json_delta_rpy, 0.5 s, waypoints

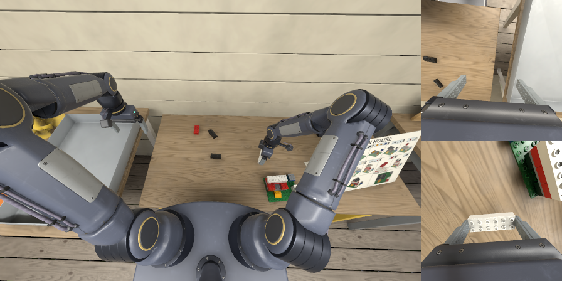R 465 -279 58, 0 0 -100, -94 33 0, 94. L 438 344 307, 0 0 -100, 0 100 0, 110. Base. Camera 44 1 835, 55 1 -84, 2 -100 0

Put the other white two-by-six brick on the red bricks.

{"right": {"position": {"x": -94.1, "y": -27.9, "z": 73.1}, "rotation": {"roll": -0.3, "pitch": 0.1, "yaw": -43.7}, "grip": 0.77}, "left": {"position": {"x": -0.3, "y": 0.2, "z": 0.0}}, "base": {"forward": 0.1, "left": -0.2, "turn_left": 0.0}}
